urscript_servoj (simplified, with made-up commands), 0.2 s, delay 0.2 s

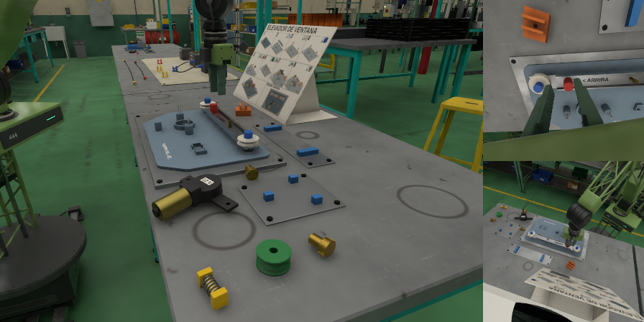R joints 5 37 96 0 48 -42, 875 -74 88, 0 0 -100, 60 -80 0, 36. Torso joints 561. Base. Camera 1014 -997 301, -7 90 -42, 100 7 -1
servoj([0.0915, 0.6395, 1.6741, 0.0032, 0.8308, -0.7368])
rq_move(168)
set_torso([0.561])
set_base([0.000, 0.000, 0.0000])

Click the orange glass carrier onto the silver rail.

servoj([0.0477, 0.6670, 1.6121, -0.0008, 0.8656, -1.0985])
